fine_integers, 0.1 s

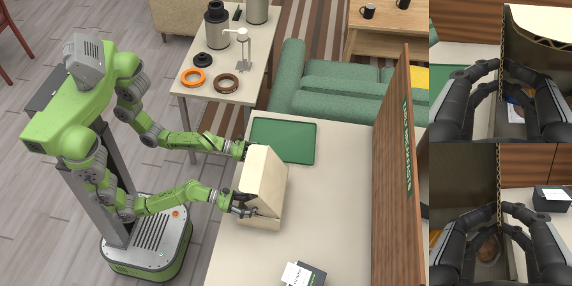R 645 -91 136, 99 -3 -15, -3 -100 -2, 0, tips 19 -7 146, 18 6 146, -18 6 146, -18 -7 146. L 645 148 160, 98 2 -20, 3 -100 3, 0, tips 18 7 146, 18 -6 146, -18 -7 145, -18 6 146. Base. Camera 771 -825 1477, -21 59 -78, 97 25 -7
64496,-9145,13567,23766,-653,20459,0,1865,-719,14571,1842,598,14596,-1842,581,14561,-1842,-716,14621,64479,14839,15982,24339,600,19777,0,1847,689,14587,1842,-630,14575,-1842,-703,14500,-1842,603,14634,0,0,0

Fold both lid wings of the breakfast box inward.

64582,-9063,13365,23753,-570,20438,0,1861,846,13719,1842,-1604,13391,-1842,-1617,13360,-1842,1714,13273,64533,14727,15902,24350,518,19802,0,1847,289,14387,1842,-30,14275,-1842,-103,14300,-1842,3,14334,2,3,1
